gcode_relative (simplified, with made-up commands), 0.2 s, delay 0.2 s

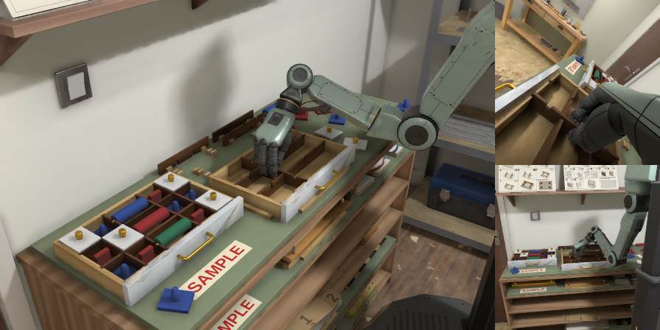R 595 63 58, 7 10 -99, 38 92 12, 0, tips 20 45 148, 31 65 150, 9 65 150, -14 52 67. Base. Camera 392 1222 777, 20 -84 -51, -97 -23 -1

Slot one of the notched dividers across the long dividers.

G91 G1 X0.2 Y0.0 Z-0.6 A0.0 B0.0 C0.0 S0.0
M100 (thumb) -1.1 -11.3 4.9
M100 (index) 1.0 5.2 2.2
M100 (middle) 0.4 5.8 3.3
